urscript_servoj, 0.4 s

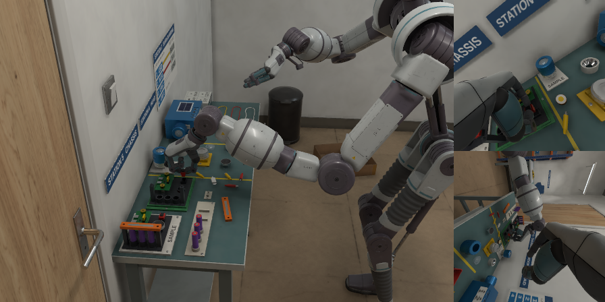R joints 43 50 -36 136 38 -47 -42, 610 -82 1073, 85 6 -53, 0 100 10, 12, tips 21 35 153, 23 81 154, 9 54 92. L joints 47 13 -9 87 12 -80 9, 818 237 853, -6 -1 -100, -100 -1 6, 3, tips 24 -40 133, 27 -72 136, 9 -55 79. Torso joints 518. Base. Camera 504 1614 1807, 10 -85 -52, -99 -11 -1
servoj([0.7541, 0.8654, -0.6370, 2.3727, 0.6605, -0.8212, -0.7264]) # right
rq_move(230) # right
set_thumb([0.021, 0.035, 0.153]) # right
set_index([0.023, 0.081, 0.154]) # right
set_middle([0.009, 0.054, 0.092]) # right
servoj([0.8126, 0.2286, -0.1634, 1.5135, 0.2144, -1.3997, 0.1600]) # left
rq_move(248) # left
set_thumb([0.024, -0.040, 0.133]) # left
set_index([0.027, -0.072, 0.136]) # left
set_middle([0.009, -0.055, 0.079]) # left
set_torso([0.518])
set_base([0.000, 0.000, 0.0000])

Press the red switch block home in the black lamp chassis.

set_thumb([0.021, 0.036, 0.153]) # right
servoj([0.7995, 0.2260, -0.1696, 1.5025, 0.2015, -1.3690, 0.1620]) # left
rq_move(254) # left
set_thumb([0.025, -0.048, 0.130]) # left
set_index([0.029, -0.064, 0.131]) # left
set_base([0.000, 0.000, 0.0001])
